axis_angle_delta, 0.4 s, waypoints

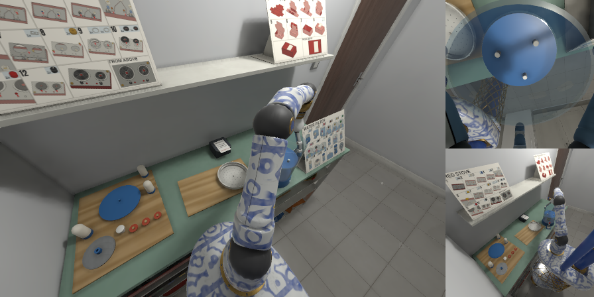R 340 -452 1133, 0 -1 -100, -74 -68 1, 142, tips 0 -101 134, 88 51 134, -88 51 134. Base. Camera 12 110 1623, 63 -36 -69, -50 -87 0

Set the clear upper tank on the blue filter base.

position: 0.0 0.0 0.9; rotation: 0.59 -0.77 -0.22 0.1; thumb: 0.0 -0.5 -0.4; index: 0.4 0.2 -0.3; middle: -0.5 0.3 -0.4
base: 0.0 0.0 0.0
